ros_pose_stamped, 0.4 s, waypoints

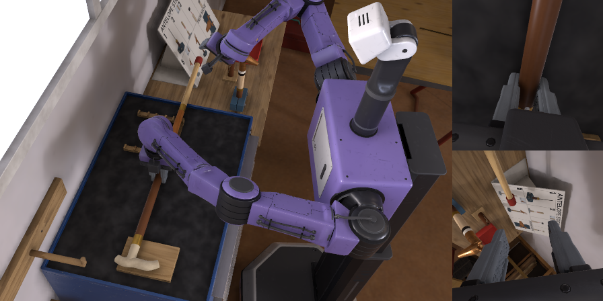R 431 -397 236, 35 -64 -68, 80 -18 58, 50. L 572 -57 26, 1 3 -100, 98 -18 0, 22. Base. Camera 428 750 1237, -4 -60 -80, -100 -1 6
right_pose: {position: {x: 0.4315, y: -0.3967, z: 0.2362}, orientation: {x: 0.766, y: 0.502, z: -0.033, w: 0.399}}
right_gripper: {position: 0.0504}
left_pose: {position: {x: 0.5718, y: -0.0567, z: 0.0261}, orientation: {x: -0.767, y: -0.642, z: -0.012, w: 0.009}}
left_gripper: {position: 0.0225}
base: {forward: 0.0000, left: 0.0000, turn_left: 0.000}

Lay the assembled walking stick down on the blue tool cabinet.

right_pose: {position: {x: 0.4315, y: -0.3966, z: 0.2364}, orientation: {x: 0.766, y: 0.502, z: -0.033, w: 0.399}}
left_pose: {position: {x: 0.5723, y: -0.0570, z: 0.0270}, orientation: {x: -0.767, y: -0.642, z: -0.012, w: 0.009}}
left_gripper: {position: 0.0475}
base: {forward: -0.0001, left: 0.0000, turn_left: 0.000}
